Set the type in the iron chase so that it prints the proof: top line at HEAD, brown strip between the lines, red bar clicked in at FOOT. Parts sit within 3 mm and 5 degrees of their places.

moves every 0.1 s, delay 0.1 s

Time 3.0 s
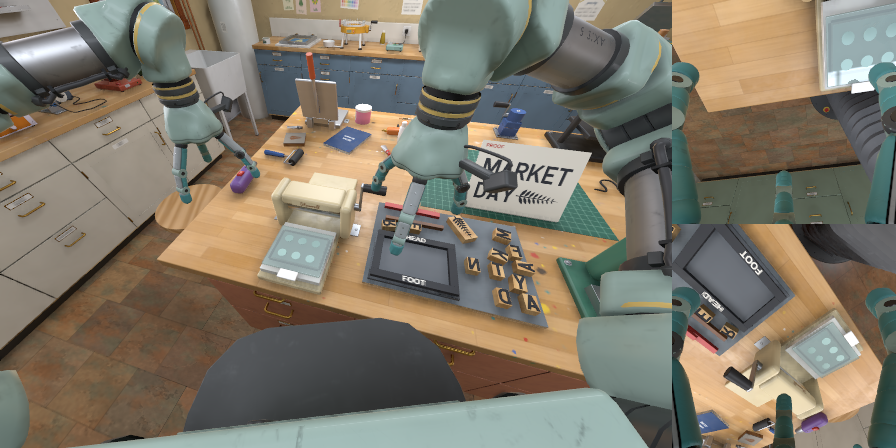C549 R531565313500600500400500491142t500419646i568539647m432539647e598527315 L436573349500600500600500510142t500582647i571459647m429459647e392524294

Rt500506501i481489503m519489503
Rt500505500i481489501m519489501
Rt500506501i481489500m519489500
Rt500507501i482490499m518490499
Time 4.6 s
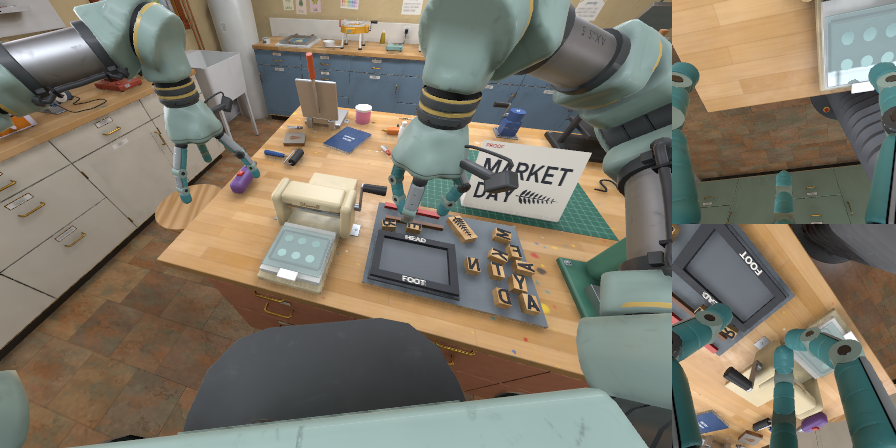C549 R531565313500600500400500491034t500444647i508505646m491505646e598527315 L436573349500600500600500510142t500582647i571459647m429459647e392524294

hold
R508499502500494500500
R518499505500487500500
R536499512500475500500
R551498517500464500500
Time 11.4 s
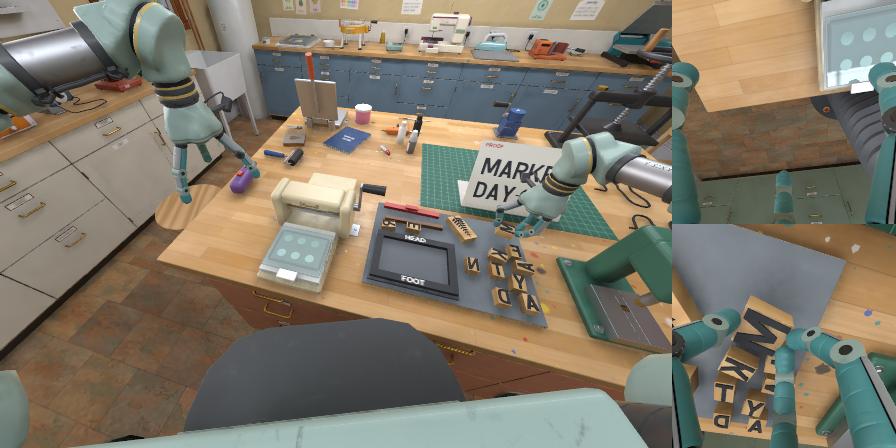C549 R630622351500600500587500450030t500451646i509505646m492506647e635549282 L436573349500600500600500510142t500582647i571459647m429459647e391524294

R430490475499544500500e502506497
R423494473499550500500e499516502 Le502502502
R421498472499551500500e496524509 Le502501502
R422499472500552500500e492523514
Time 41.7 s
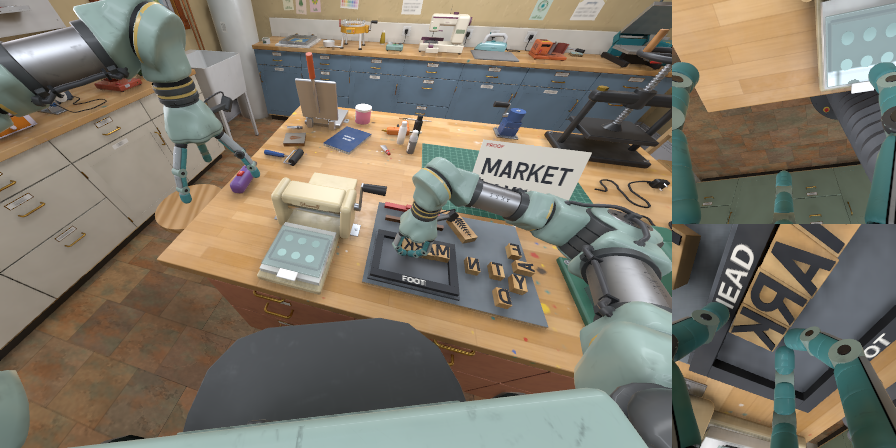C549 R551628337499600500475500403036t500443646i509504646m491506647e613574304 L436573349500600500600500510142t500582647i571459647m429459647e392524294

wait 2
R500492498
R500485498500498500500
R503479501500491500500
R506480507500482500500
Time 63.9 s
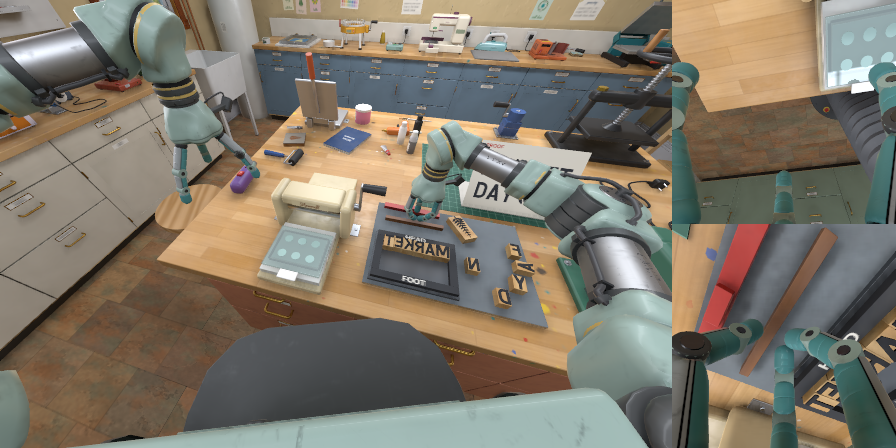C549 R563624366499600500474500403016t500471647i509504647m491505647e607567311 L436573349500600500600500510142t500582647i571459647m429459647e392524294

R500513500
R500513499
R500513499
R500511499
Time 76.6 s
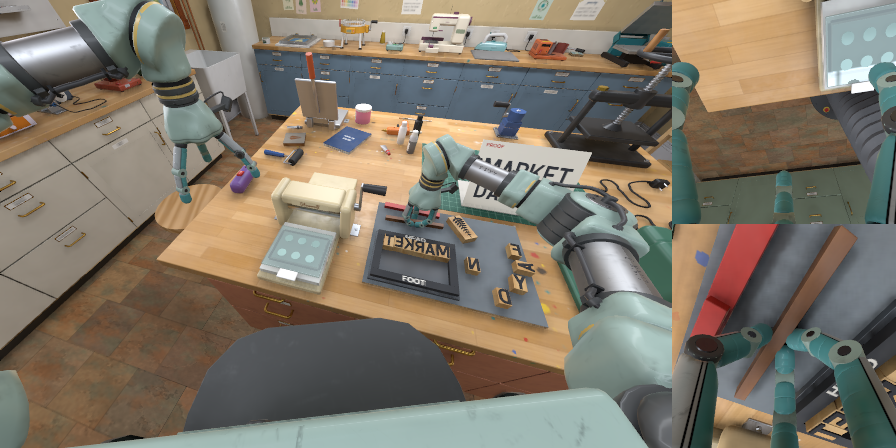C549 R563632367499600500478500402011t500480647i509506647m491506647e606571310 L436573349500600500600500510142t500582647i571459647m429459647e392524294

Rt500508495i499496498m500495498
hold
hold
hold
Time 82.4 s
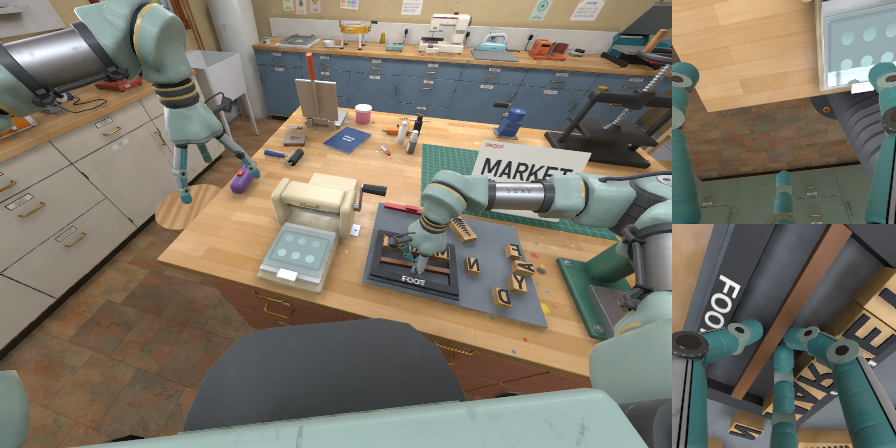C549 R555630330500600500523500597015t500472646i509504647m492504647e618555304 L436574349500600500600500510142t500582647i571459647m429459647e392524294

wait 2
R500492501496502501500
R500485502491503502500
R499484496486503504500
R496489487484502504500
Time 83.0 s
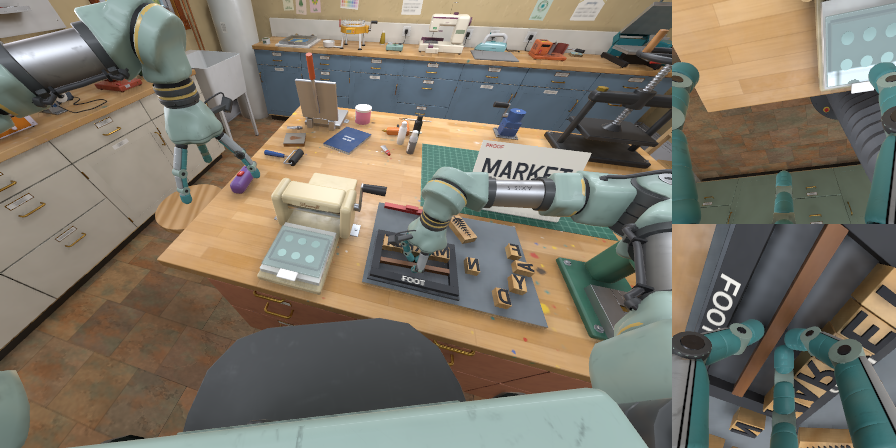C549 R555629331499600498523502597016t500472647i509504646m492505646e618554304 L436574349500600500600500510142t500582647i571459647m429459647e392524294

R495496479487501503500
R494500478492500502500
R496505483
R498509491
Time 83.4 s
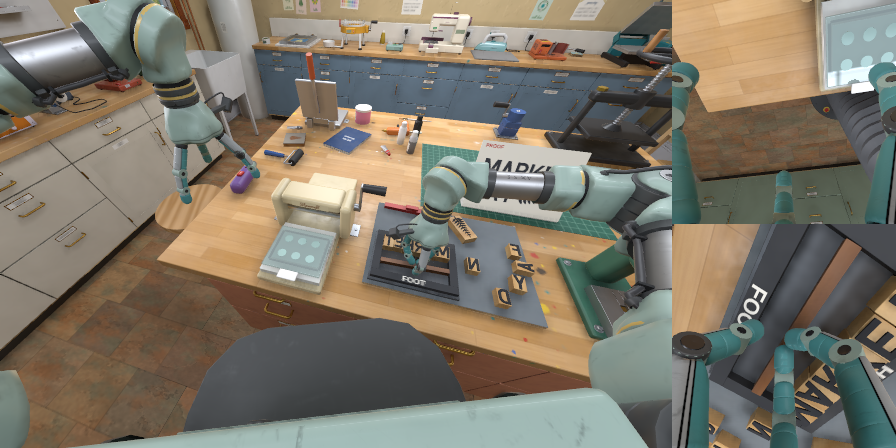C549 R553626326495598481525519595016t500472647i509504646m492505646e617554304 L436574349500600500600500510142t500582647i571459647m429459647e392524294

R501508502
R503504510
R504500515
R504499516
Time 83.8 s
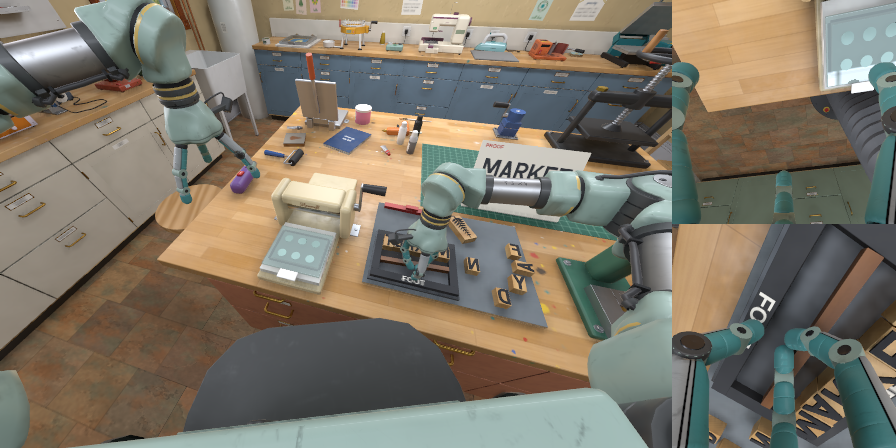C549 R553629324495598480525520595016t500472647i509504646m492505646e617556304 L436573349500600500600500510142t500582647i571459647m429459647e392524294

R504499514
R503499511
R502498506
R501498503
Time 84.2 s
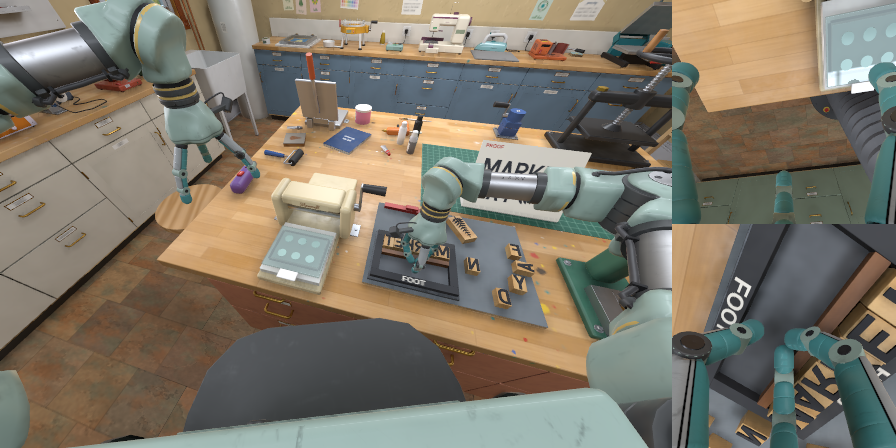C549 R555629330495598480525521595015t500472647i509504646m492505646e616555305 L436574349500600500600500510142t500582647i571459647m429459647e392524294

R499498498
R498496494m499501501
R498489492
R498482492
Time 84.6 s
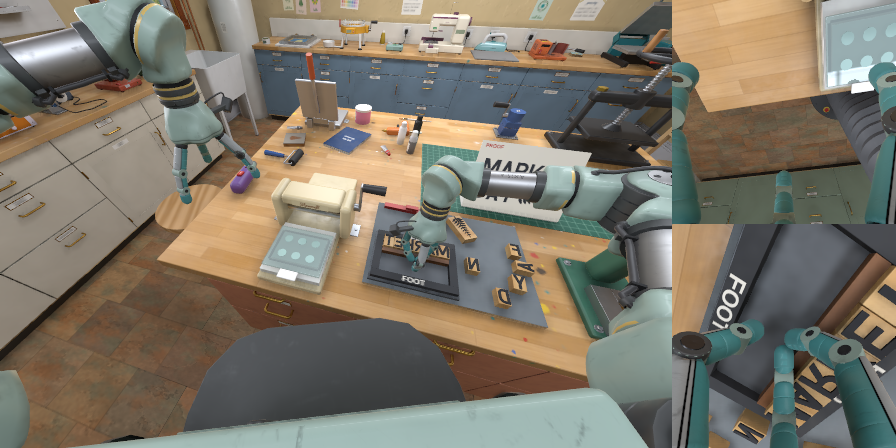C549 R555629330495598480525521595016t500472647i509504646m492505646e616555305 L436574349500600500600500510142t500582647i571459647m429459647e392524294

R499483494
hold
hold
Rm501500499
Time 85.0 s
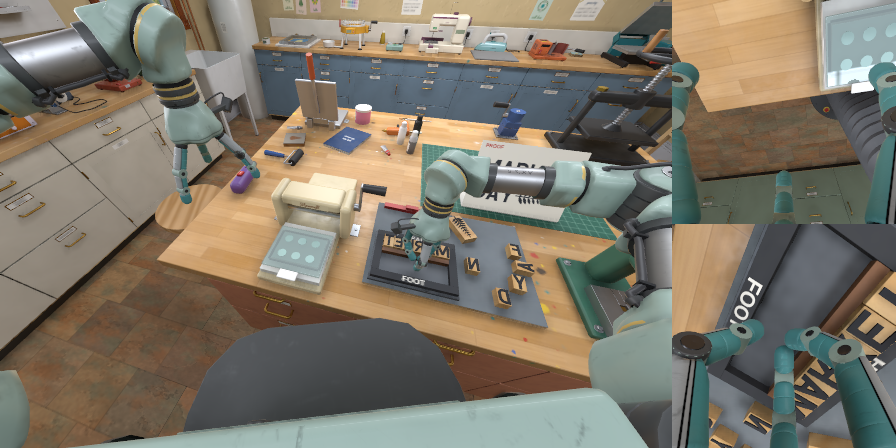C549 R554624328495598480525520595016t500472647i509504646m491505647e617553305 L436573349500600500600500510142t500582647i571459647m429459647e392524294

hold
hold
R503497497500507500500
R507495494501514500500
R515494489502528499500
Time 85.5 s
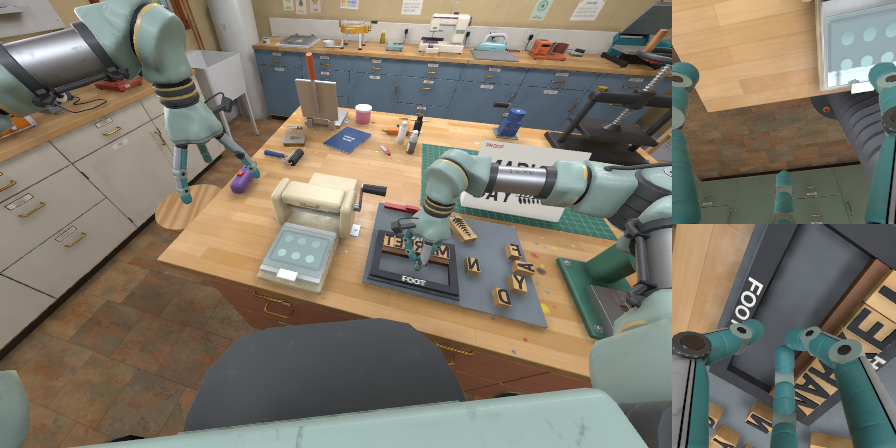C549 R555624328494598480528521594016t500472647i509504646m492505646e617553304 L436574349500600500600500510142t500582647i571459647m429459647e392524294

R522494485503540499500
R527495482503550498500
R529496480503555498500
R530497480502557497500
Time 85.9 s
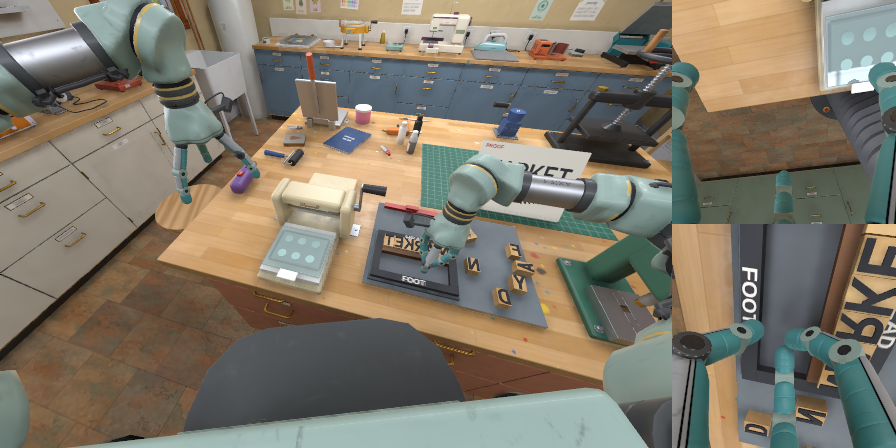C549 R561623325489598486561518577016t500472647i509504646m492505646e626554295 L436574349500600500600500510142t500582647i571459647m429459647e392524294

R529498480501557497500
R529498480501557497500
R529498480501557496500
R529499480500557496500
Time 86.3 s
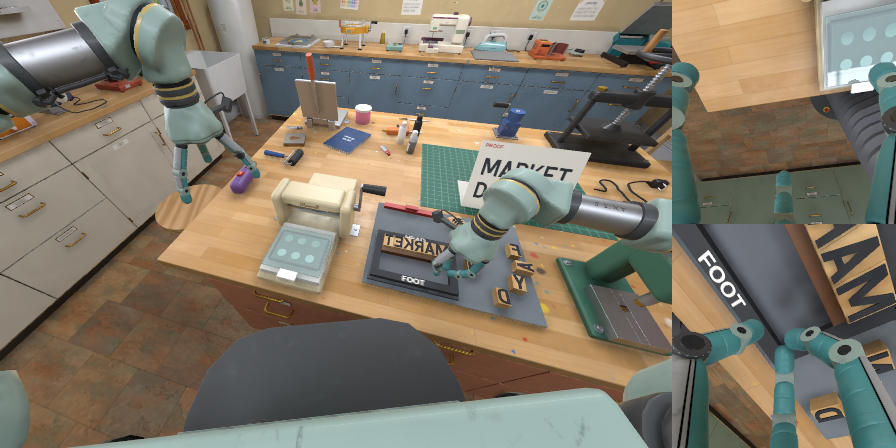C549 R572622318487599498598513516016t500472647i509504646m492505646e636556281 L436573349500600500600500510142t500582647i571459647m429459647e392524294

R529499480499557496500
R528499480498557497500
R528498480498557497500
R528498480498557497500
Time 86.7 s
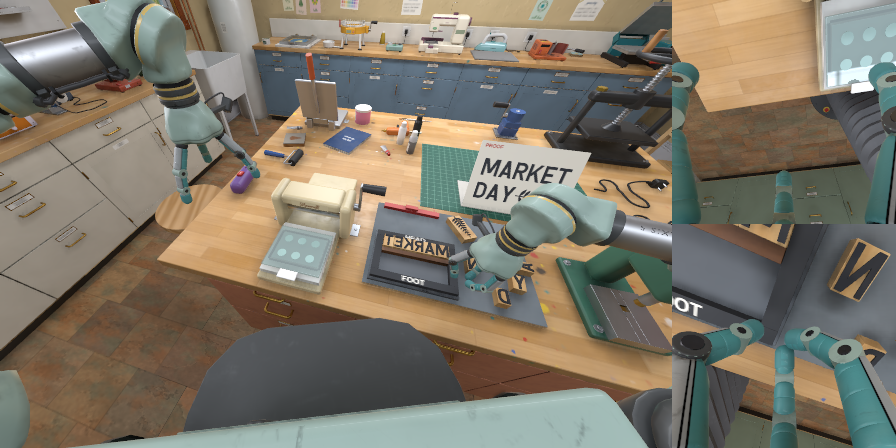C549 R582622312492600504588509453016t500472647i509504646m492505646e641555268 L436573349500600500600500510142t500582647i571459647m429459647e392524294

R529499481497558497500
R529500480496558497500
R529501481496557498500
R528501481496555499500
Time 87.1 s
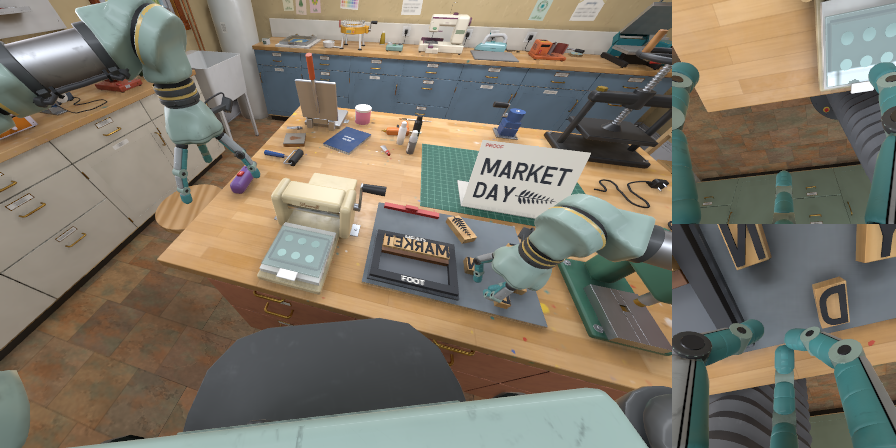C549 R592622306498600504540505408016t500472647i509504646m492505646e644554258 L436574349500600500600500510142t500582647i571459647m429459647e392524295

R526502483497552499500
R521502486497542500500
R514501490498531500500
R508500494499517500500
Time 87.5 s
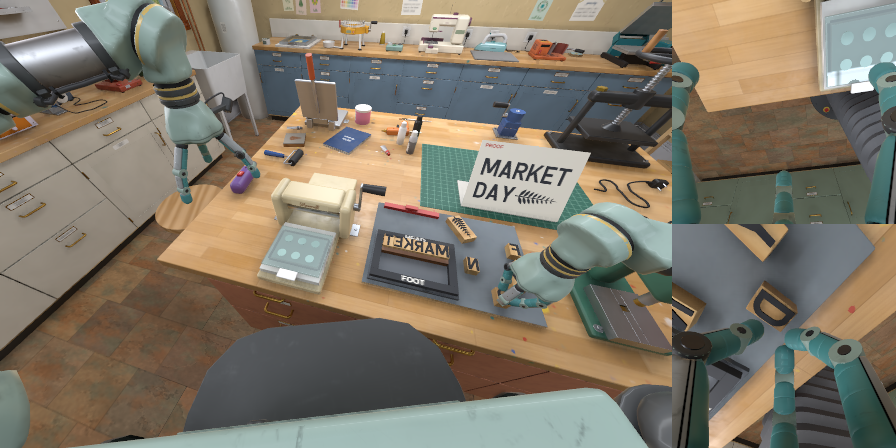C549 R600623301500600501484501401016t500472647i509504646m492505646e646551249 L436573349500600500600500510142t500582647i571459647m429459647e392524295

hold
R500499498
hold
hold
hold
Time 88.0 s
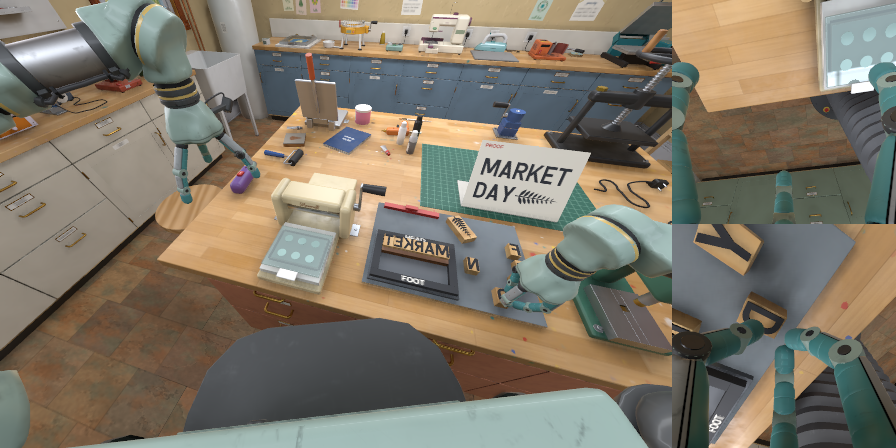C549 R602624300500600500474500403016t500472647i509504646m492505646e646551247 L436574349500600500600500510142t500582647i571459647m429459647e392524295

Rt500480500
Rt500478500
Rt500478500
Rt500486499
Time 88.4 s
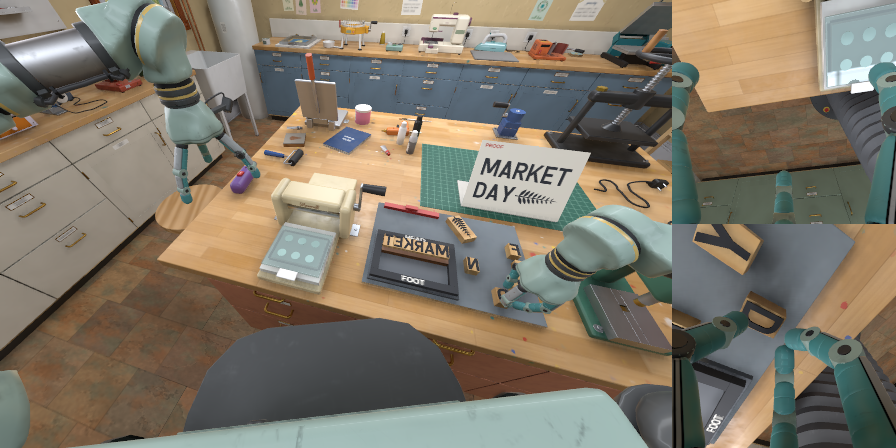C549 R602624300500600500474500403027t500454647i509504646m492505646e646551247 L436574349500600500600500510142t500582647i571459647m429459647e392524295

hold
hold
Rt500499500
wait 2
R500503500
R500508500
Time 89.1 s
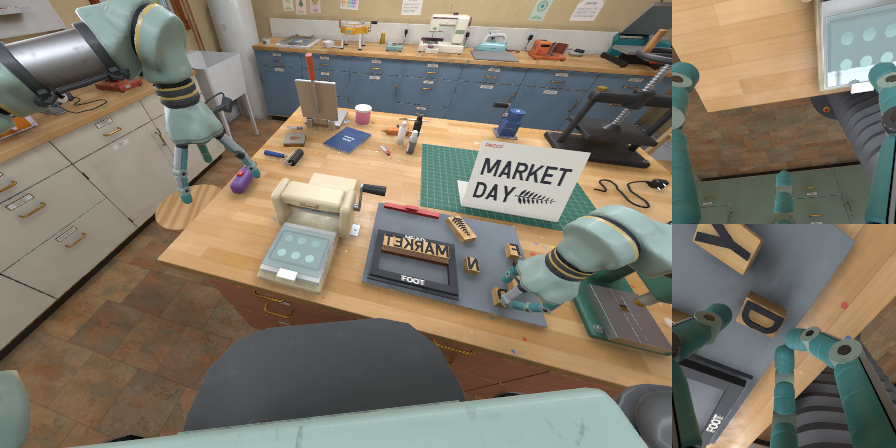C549 R602624300500600500474500403034t500444647i509504646m492505646e646551247 L436574349500600500600500510142t500582647i571459647m429459647e392524295

R500513500
R500513500
R499511500
R499508500
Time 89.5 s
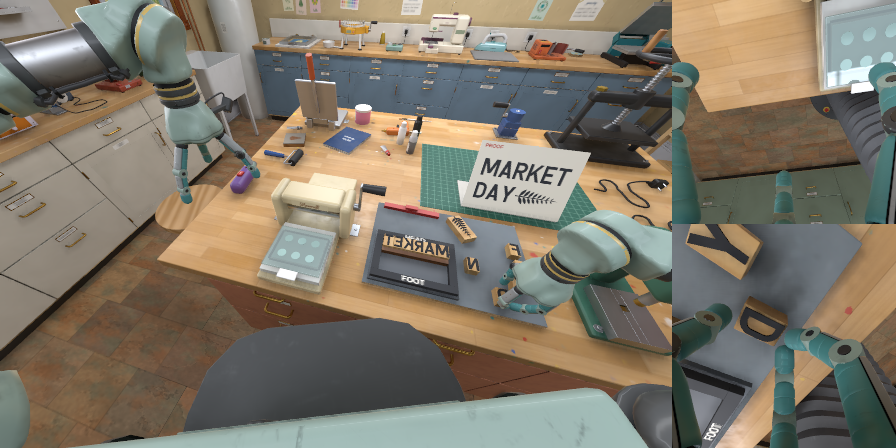C549 R602627300500600500474500403034t500444647i509504646m492505646e646551248 L436574349500600500600500510142t500582647i571459647m429459647e392524295

hold
hold
hold
hold
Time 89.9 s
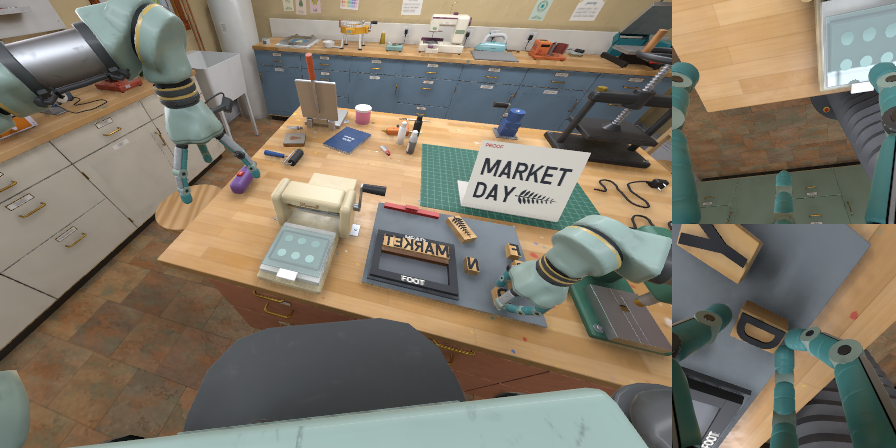C549 R602630301500600500474500403034t500444647i509505646m492505646e646552249 L436574349500600500600500510142t500582647i571459647m429459647e392524295

hold
Rt500507500
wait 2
Rt500504500
Rt500506500m499499501
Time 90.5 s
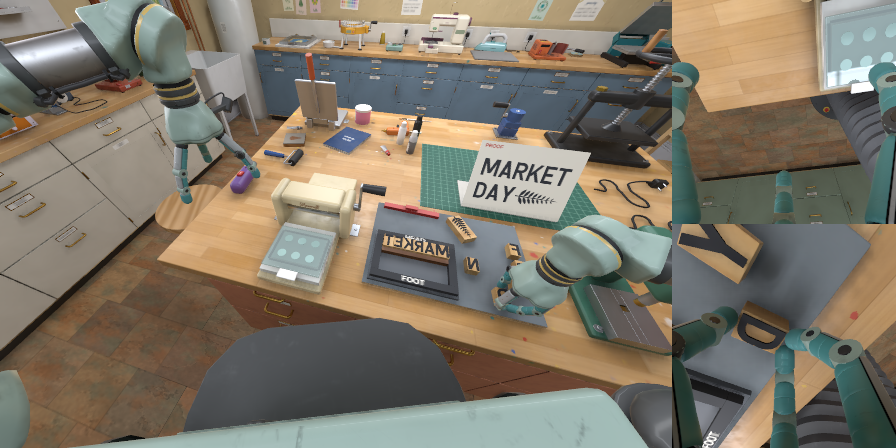C549 R602630301500600500474500403031t500450647i509505646m492506646e646552249 L436574349500600500600500510142t500582647i571459647m429459647e392524295

Rt500507500i499500501
Rt500508499m498497501
Rt500508499i499498500
Ri499497499m499495499
Ri500495498m500494498
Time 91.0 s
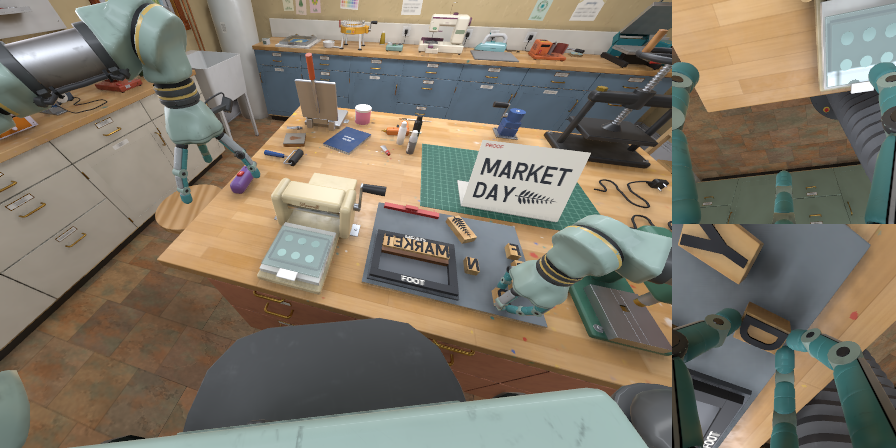C549 R602630301500600500474500403030t500452647i508506648m491506648e646552248 L436574349500600500600500510142t500582647i571459647m429459647e392524295

hold
hold
hold
R499489499
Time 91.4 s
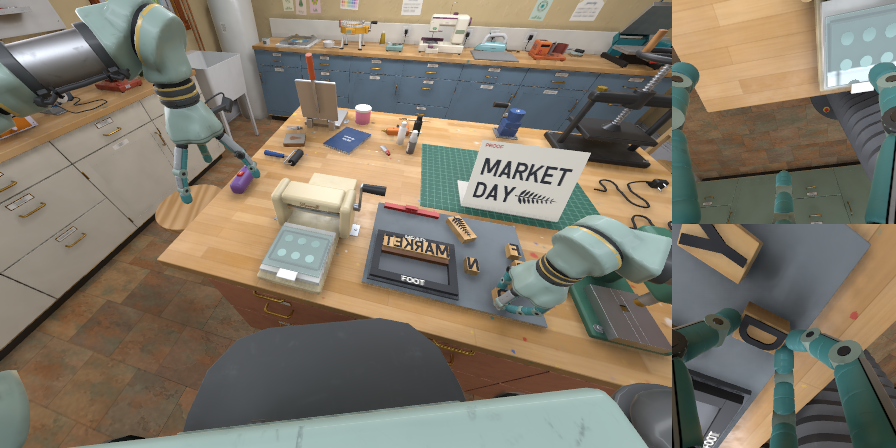C549 R602630301500600500474500403030t500452647i508506647m491505647e646552249 L436574349500600500600500510142t500582647i571459647m429459647e392524295

R498479499
R493471502
R483472506
R464478514
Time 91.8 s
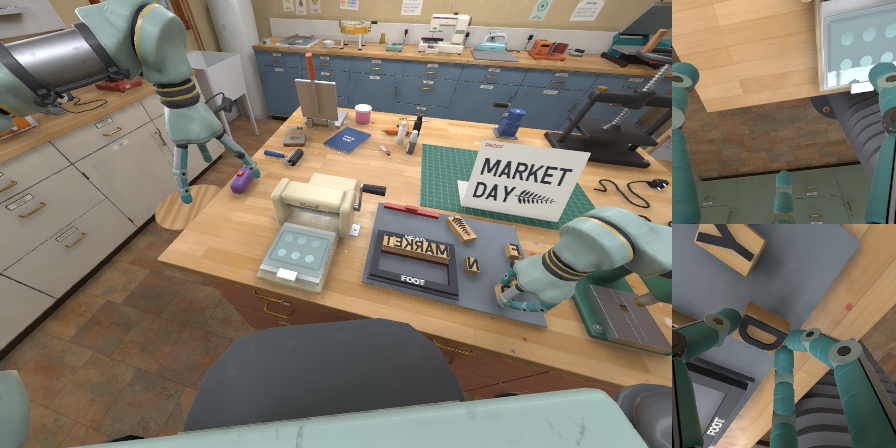C549 R601624301500600500474500403030t500452647i508506647m491505647e646551248 L436573349500600500600500510142t500582647i571459647m429459647e392524295

R446485523e487513565
R432493528e477514583
R429499530e470513586
R441502524e468512572
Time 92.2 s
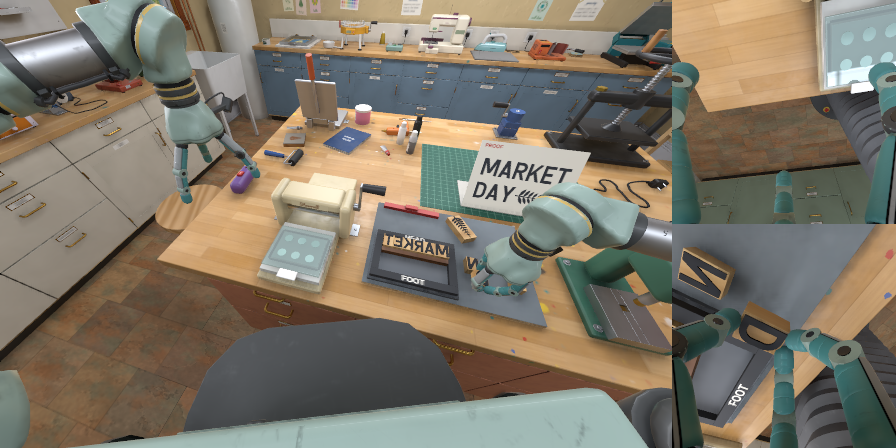C549 R587619307500600500474500403030t500452647i508506647m491505647e642554265 L436573349500600500600500510142t500582647i571459647m429459647e392524295

R456502516
R476501508
hold
hold
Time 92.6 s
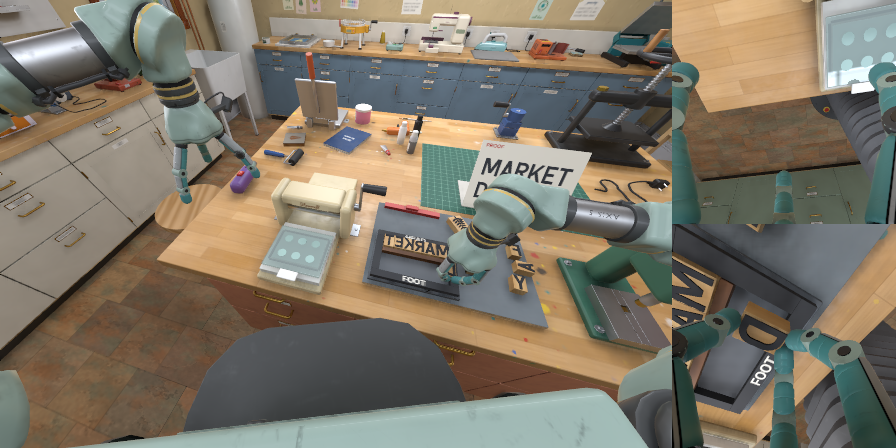C549 R570620314500600500474500403030t500452647i508506647m491505647e634558284 L436573349500600500600500510142t500582647i571459647m429459647e392524294

hold
hold
hold
R499504499
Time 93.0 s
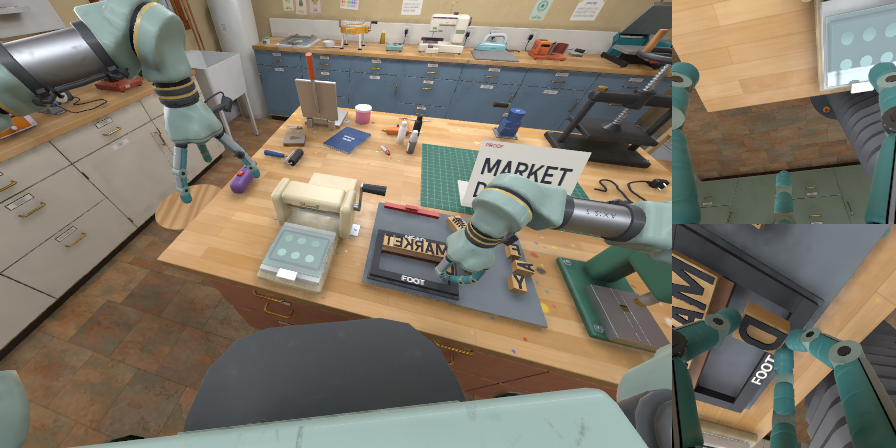C549 R570620314500600500474500403030t500452647i508506647m491505647e633558285 L436573349500600500600500510142t500582647i571459647m429459647e392524294

R498510498
R498515498500500499500
R499516499
R500513499
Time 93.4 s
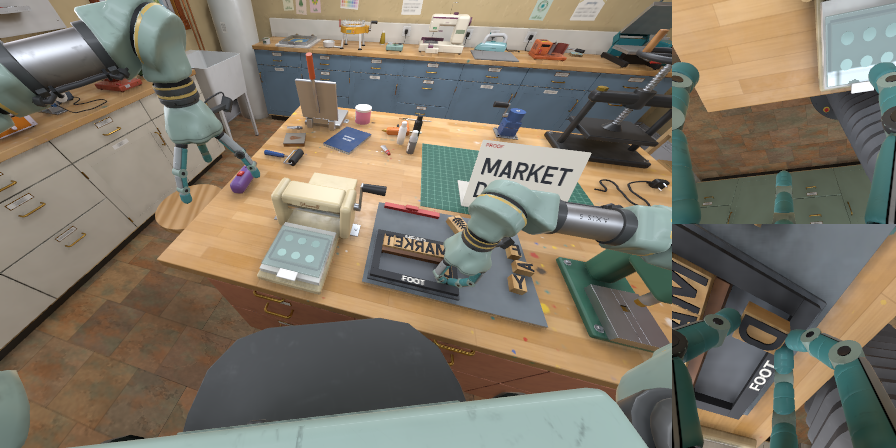C549 R569624314500600500474500403030t500452647i508506647m491505647e633559285 L436573349500600500600500510142t500582647i571459647m429459647e392524294

R501509499
R502505499
R503502498
R502500498
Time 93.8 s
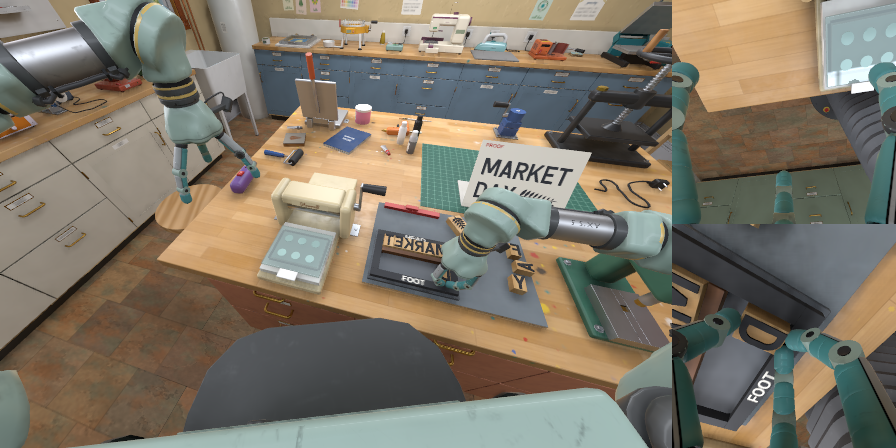C549 R570627314501600500474500403030t500452647i508506647m491505647e633561285 L436573349500600500600500510142t500582647i571459647m429459647e392524294

hold
Rt500499500i501499500m501500500
Rm502499499
Ri501498500
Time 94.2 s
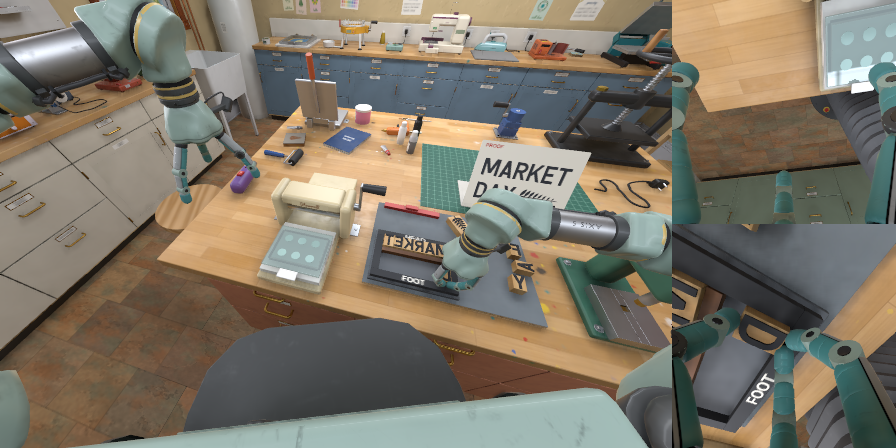C549 R570628314501600500474500403031t500450647i508506647m491506647e633561284 L436573349500600500600500510142t500582647i571459647m429459647e392524294

Rt500502500i501498500m502498499
Rt500494500i501497500
Rt500491500m501497500
Rt500489499i500498500m500498500
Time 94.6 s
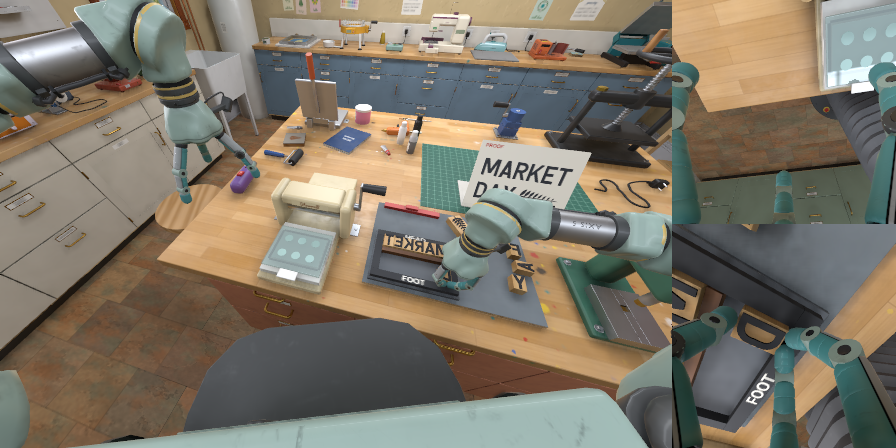C549 R570628314501600500474500403032t500447647i509504647m493505646e633561284 L436573349500600500600500510142t500582647i571459647m429459647e392524294

Rt500497500i499501500m499500501
Rt500503500i499502500m499501500
Rt500506500m499502500
Rt500505500
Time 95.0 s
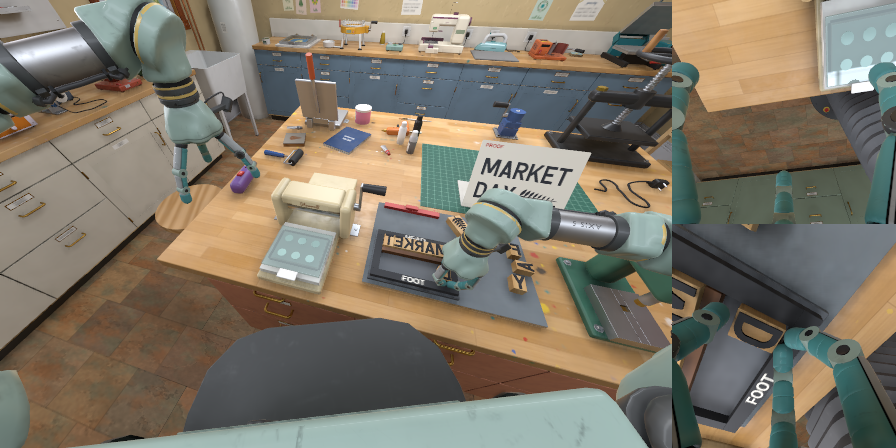C549 R570628314501600500474500403035t500442647i509504647m492503647e633561284 L436573349500600500600500510142t500582647i571459647m429459647e392524294

hold
hold
Rt500499500
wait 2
R499492498
R501485497500498500500
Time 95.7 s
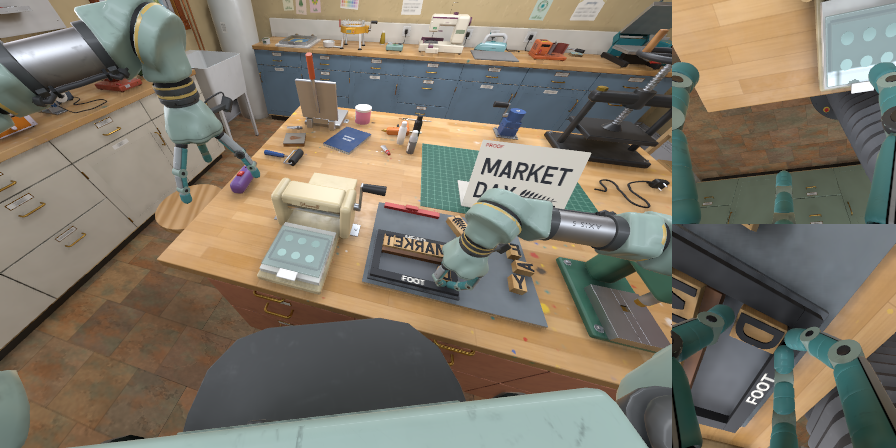C549 R570628314501600500474500403033t500446647i509505647m492505646e633561284 L436573349500600500600500510142t500582647i571459647m429459647e392524294

R511480499501492500500
R524480502501483500500
R543484506500470500500
R558488510500460500500
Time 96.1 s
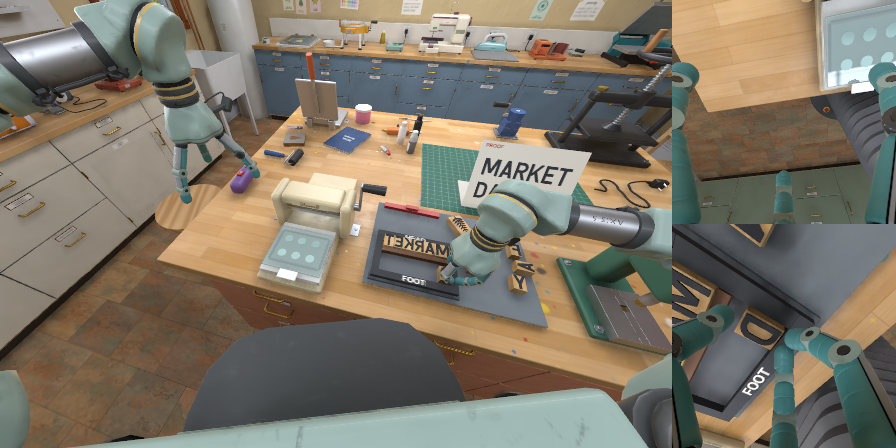C549 R575622314501600501485501401033t500446647i509505647m492505646e635558281 L436573349500600500600500510142t500582647i571459647m429459647e392524294

R568493512500454500500
R571496512500451500500
R572499512500450500500
R572501512500449500500
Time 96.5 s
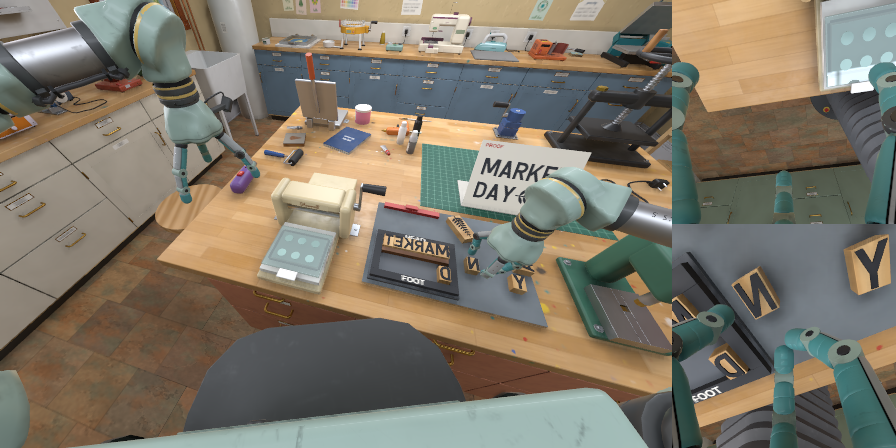C549 R597620319500600501536501407033t500446647i509505647m492505646e642554267 L436573349500600500600500510142t500582647i571459647m429459647e392524294

R573503512500448500500
R574506513500447499500
R569507511500451499500
R555506509501461499500
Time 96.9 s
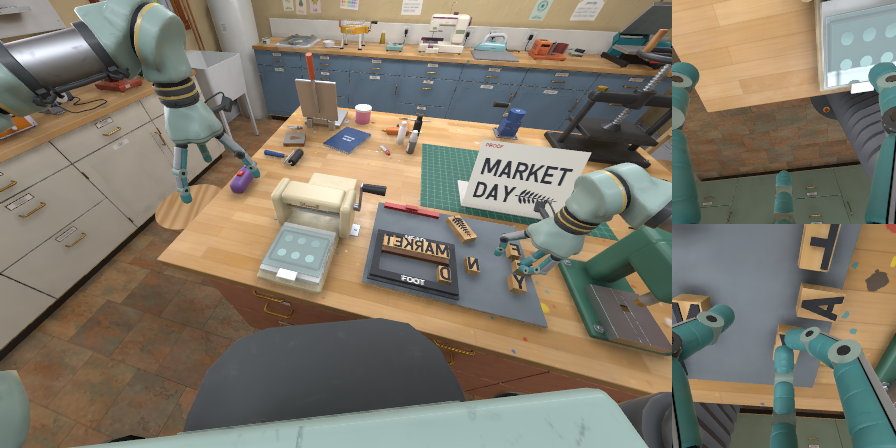C549 R618621323499600500577501437033t500446647i509505647m492505646e644553258 L436573349500600500600500510142t500582647i571459647m429459647e392524294

R536504505501474499500
R518501502501486499500
hold
hold
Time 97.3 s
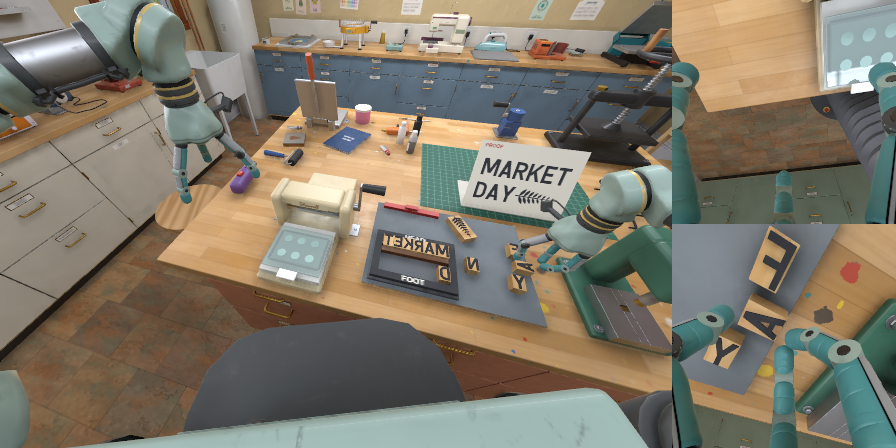C549 R634624326499600500595501469033t500446647i509505647m492505646e644553256 L436573349500600500600500510142t500582647i571459647m429459647e391524294

hold
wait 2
R499503499
R498508498
R498513498
